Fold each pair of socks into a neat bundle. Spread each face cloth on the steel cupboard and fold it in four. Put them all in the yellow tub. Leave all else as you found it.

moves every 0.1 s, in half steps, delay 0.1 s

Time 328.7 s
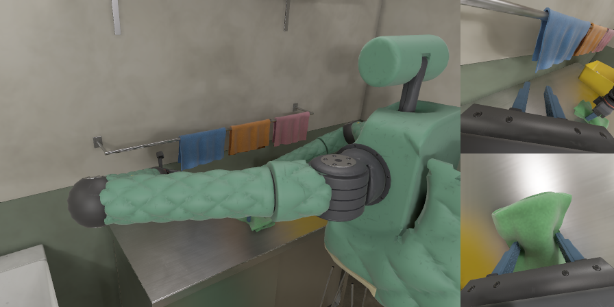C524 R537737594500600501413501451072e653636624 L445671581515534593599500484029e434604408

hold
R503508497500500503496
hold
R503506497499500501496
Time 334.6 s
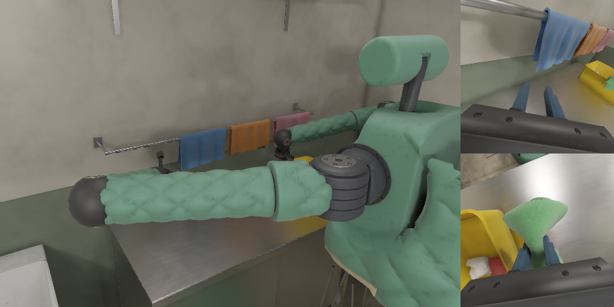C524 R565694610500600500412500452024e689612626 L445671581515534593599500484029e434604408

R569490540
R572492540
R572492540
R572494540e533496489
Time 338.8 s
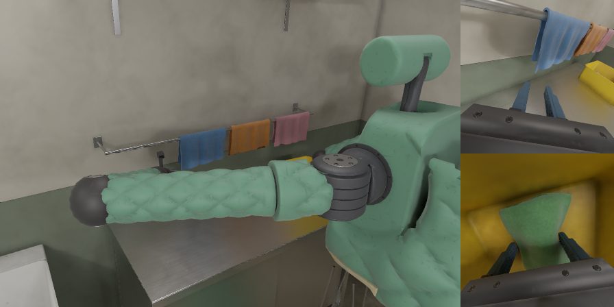C524 R618733643500600499412499452084e729616611 L445671581515535593599500484029e434603409

R500510497
R500508497501500499508
hold
R500502497500500500500
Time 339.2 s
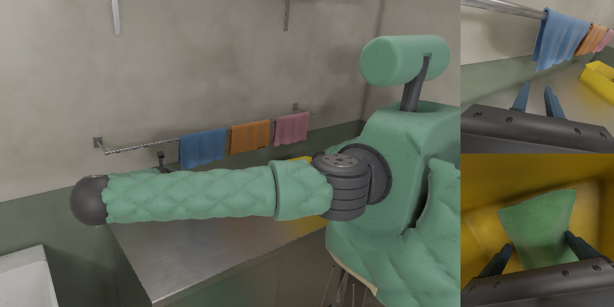C524 R618735643500600500412500452106e728616611 L445671581515535593599500484029e434603409

hold
hold
hold
R501488499
R501474499
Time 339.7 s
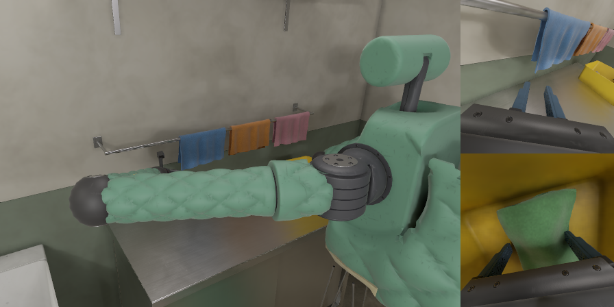C524 R618735643500600500412500452106e728616611 L445671581515535593599500484029e434603409

R500452497
R502434496501500499496e480488513
R502424496e484484512
R500418497500500500486e484484512
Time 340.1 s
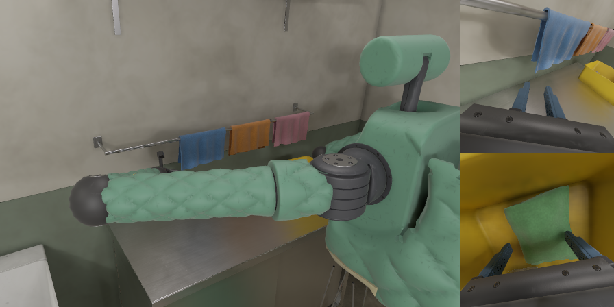C524 R618723643500600500412500452106e732611609 L445671582515535593599500484029e434603409

R496420496
R495420494500500500491
R489424491
R486428491500500500497
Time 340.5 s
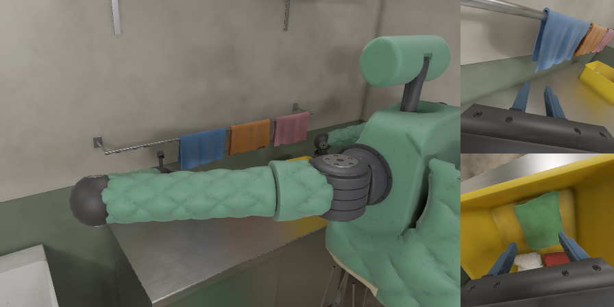C524 R617706642500600500412500452083e736607607 L445671581515535593599500484029e434603409

R490446490
R493466493
R497486494
hold
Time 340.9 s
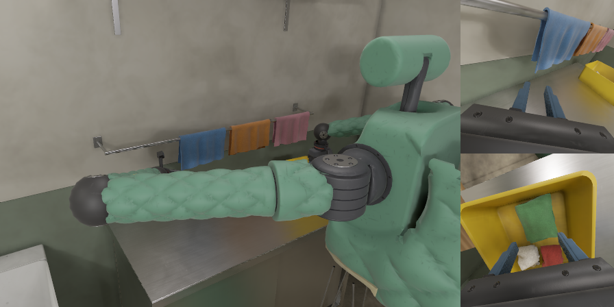C524 R615696641500600500412500452080e737605607 L445671581515535593599500484029e434603409

R500500497
hold
R500500497500502500500
R493496495499504501500
R485490492494510503495
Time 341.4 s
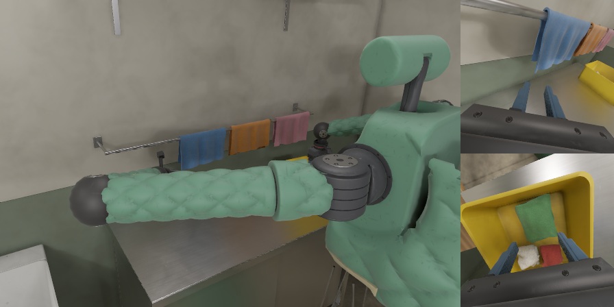C524 R615696641499600500412499453080e736605607 L445671582515535593599500484029e434603409

R472482490490518507500
R461476490487524512492
R452472490484528515500
R450472487481530515496e442506535
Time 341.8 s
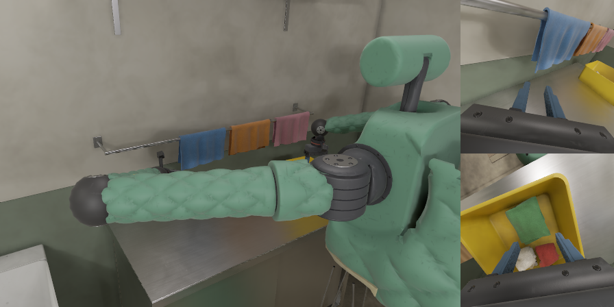C524 R606691639491599491406489469072e734605609 L445671581515535593599500484029e434604409

R450472487481530515500
R449472490482530513496
R452474490482530513500
R451474488482530516496
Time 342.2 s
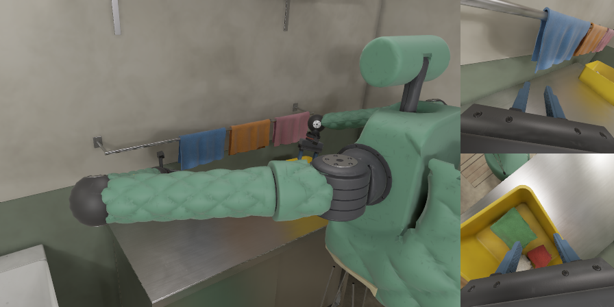C524 R595685637478596481403476493064e730605611 L445671581515535593599500484029e434604409

R452478490482530516500
R454480491482530513500
R452480490481532515500
R452480490482530516495
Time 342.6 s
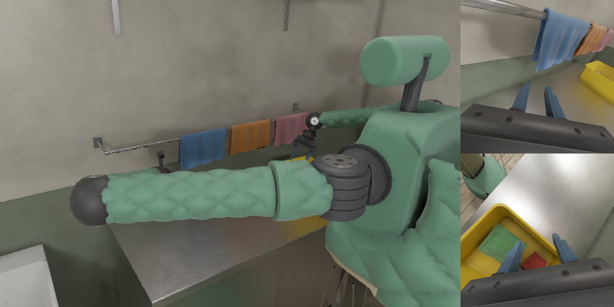C524 R585680636463589475408467519060e729606612 L445671581515535593599500484029e434604409

R454480491484530515500
R455480493484530515500e454516524
R455480493482530516500e454514524
R455482493482532516494e454514524
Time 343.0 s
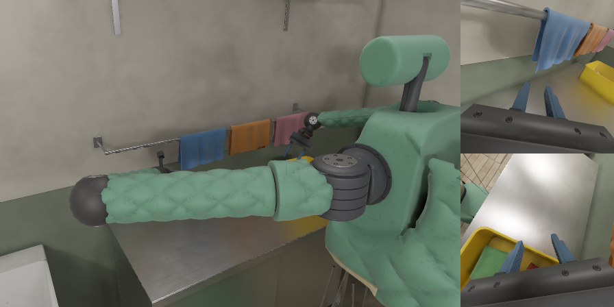C524 R575676634448581474418461543055e727607613 L445671581515535593599500484029e434603409

R455484493481530515500
R455482493481530515500
R456484494484530515500
R456486494484530515495
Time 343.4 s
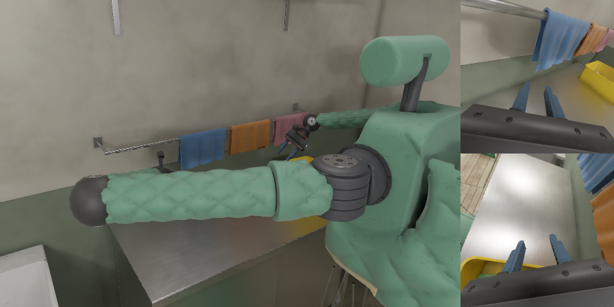C524 R565673634434572477435461565049e726608613 L445671581515535593599500484029e434604409

R454488494482532516500
R453488497484530515500
R453492497484530515500
R453494497482530516495
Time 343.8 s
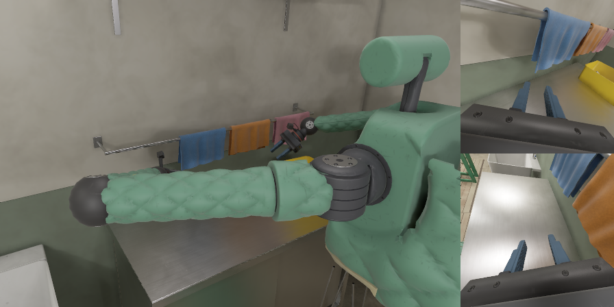C524 R556670633424562483453464581044e724610614 L445671581515535593599500484029e434604409

R453498497481530515500e437514529
R451500497482530513500e431510531
R452498498485530514500e432510530
R454502494485528514496e434530526
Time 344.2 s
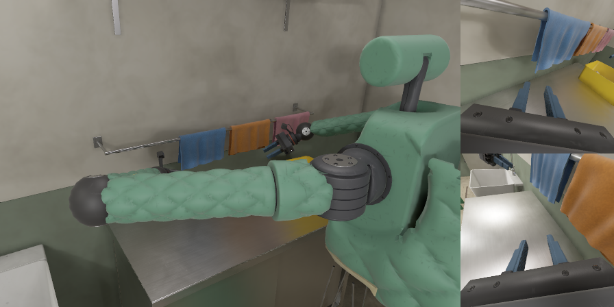C524 R546670633415552493476472593039e719610617 L445671581515535593599500484029e434603409

R455500495484528512500e437554520
R455502498482528513500
R453502502482530513500
R449504504484530515500e429592509
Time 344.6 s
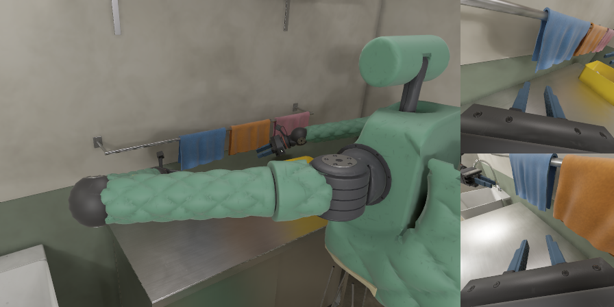C524 R536670634410544505497483598035e713617618 L445671581515534593599500484029e434604409

R448504502484530515495e423592505
R446500504484530515500
R456500503485526514500
R470502500490520510500
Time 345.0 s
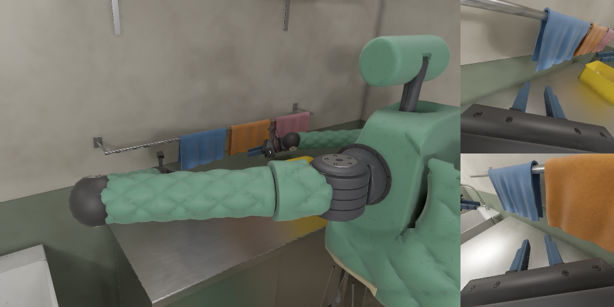C524 R525670636409537520519496598030e705637616 L445671581515535593599500484029e434604409

R483500499494512505500
hold
hold
hold
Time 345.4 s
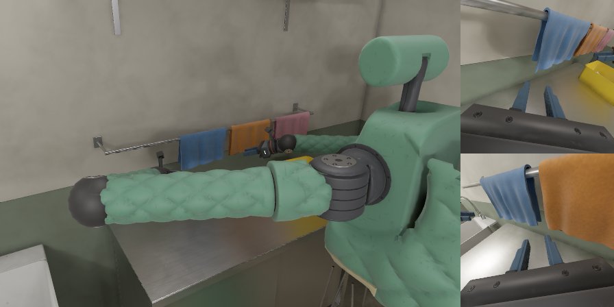C524 R521670636410535525527500596030e701647614 L445671581515534593599500484029e434604408

hold
hold
hold
R504504496
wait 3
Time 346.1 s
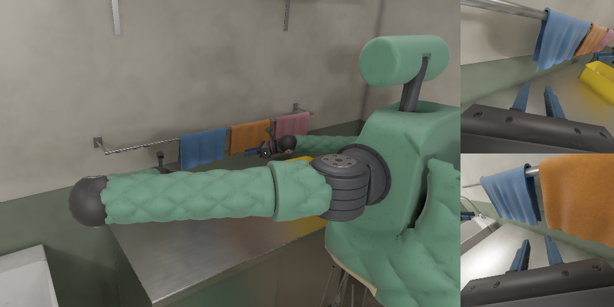C524 R522670636409535525526500596030e701647614 L445671581515534593599500484029e434604408

R497502497 L506504500
R494502497 L507506505
R489502497 L508506512
R485504498500500500504 L509508519
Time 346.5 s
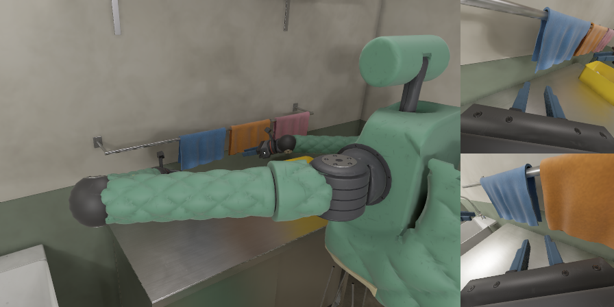C524 R520670636409534525526500596030e699648614 L445672583515534593599500484029e434604410

R478506496 L513510526
R472506499 L516514532
R466508499 L516514537
R463510499500500500508 L514514539501498499504
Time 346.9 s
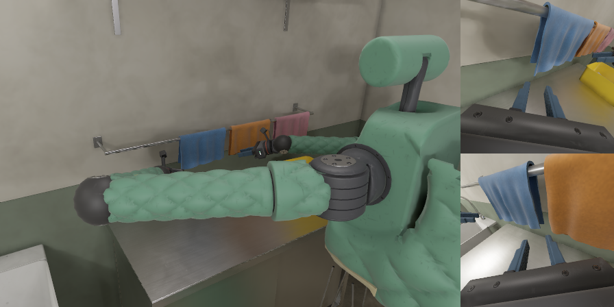C524 R514671636409534525526500596034e693650615 L447673590515534593599500484029e434607416

R462510500 L515516540
R462510503 L514518539
R462510503 L515516540
R463512504 L514516539
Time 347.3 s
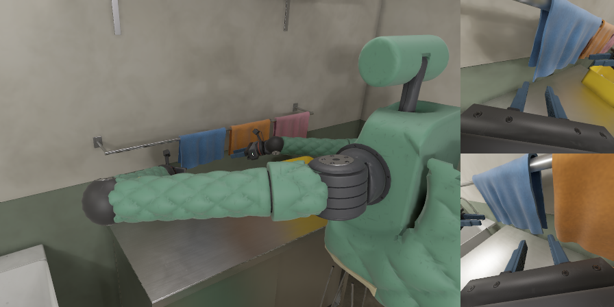C524 R506673637409535525526500597042e687653615 L448676598515534593599500484033e434612422

R462514506 L517518539
R463516507 L513518537
R467516506 L514516536
R473514506e435496509 L511516533
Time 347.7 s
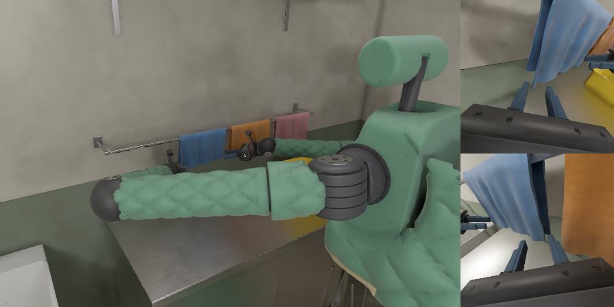C524 R497676639409534525526500596042e676655616 L450679607515534593599500484033e436616433

R479510501 L513514526
R487506501 L512512519
R492504497 L511512512
R494504497 L508510506
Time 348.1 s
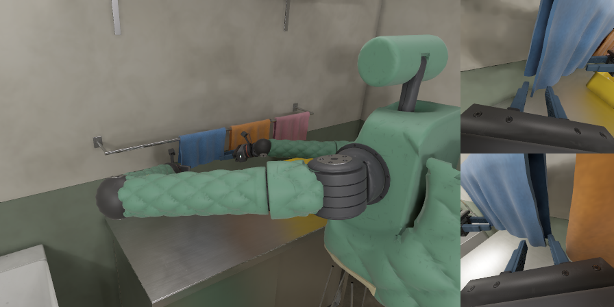C524 R493677640409534525526500596042e673656616 L451681612515534593599500484033e437617437

hold
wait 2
R502502496500500500479 L507506499500500500484
R500502497
R497502497500500500460 L508504500499500499466
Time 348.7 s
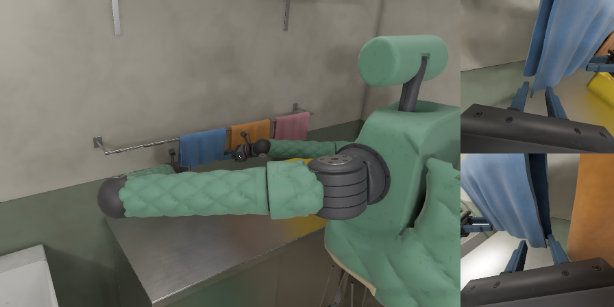C524 R492678640409534525526500596042e672656616 L451681613515534593599500484033e437618438

R496502498500500500490 L510504502
R496502498500500500495
L508508500
hold
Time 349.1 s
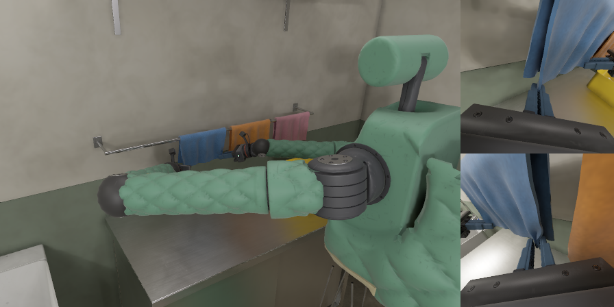C524 R491678641409534525526500596013e671656616 L451681613515534593599500484003e437617439

hold
hold
hold
hold
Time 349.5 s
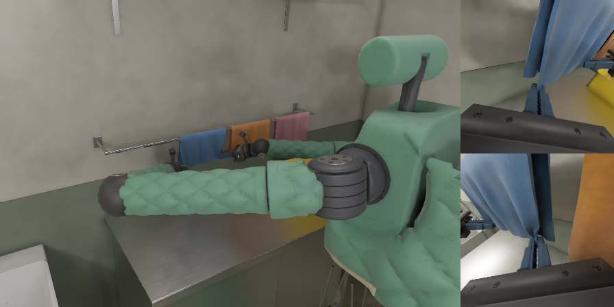C524 R491678641409534525526500596005e671656616 L451681614515534593599500484003e437617439

hold
hold
hold
hold
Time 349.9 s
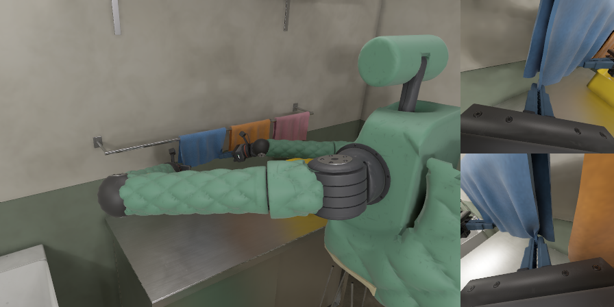C524 R491678641409534525526500596005e671656616 L451681614515534593599500484003e437617439

hold
R506500489496500498500 L512502492497500497500
R511500479490500495500 L518498484492500494500
R520494468483500491500 L525490471485500489500
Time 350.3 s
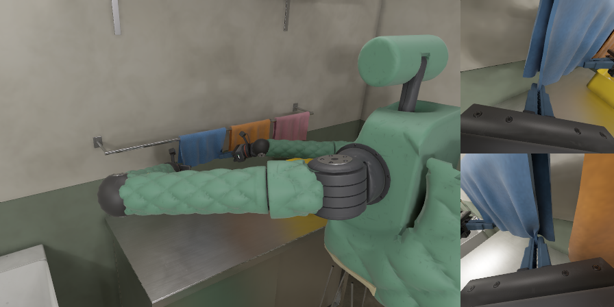C524 R492678640410535525526500596005e671655616 L451681613515535593599500484003e437616439

R524492458476498486500 L531484463478500485500
R529488452474498483500 L531482457474500483500e518334590
R532486452474498483500 L532478455474500483500
R532484449474498483500 L536478450472502482500e543324602
